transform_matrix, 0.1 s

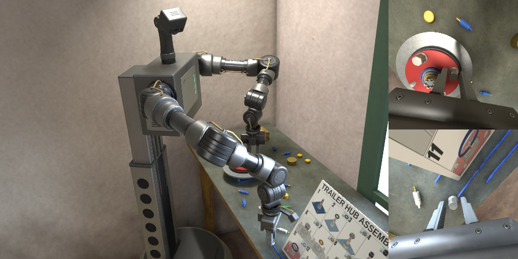R 519 -394 24, 0 0 -100, -17 -98 0, 34. L 395 79 97, 0 0 -100, 100 0 0, 27. Base. Camera 607 -1437 971, -28 86 -43, 96 27 -9
right matrix: 0.985 -0.174 0.000 0.519 -0.174 -0.985 -0.001 -0.394 0.000 0.001 -1.000 0.024; gripper: 0.034
left matrix: 0.002 1.000 0.001 0.395 1.000 -0.002 0.001 0.079 0.001 0.001 -1.000 0.097; gripper: 0.027
base: 0.000 0.000 0.000

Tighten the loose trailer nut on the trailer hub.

right matrix: 0.985 -0.174 0.000 0.520 -0.174 -0.985 -0.002 -0.394 0.000 0.002 -1.000 0.025
left matrix: -0.475 0.880 0.000 0.396 0.880 0.475 0.001 0.079 0.001 0.001 -1.000 0.096
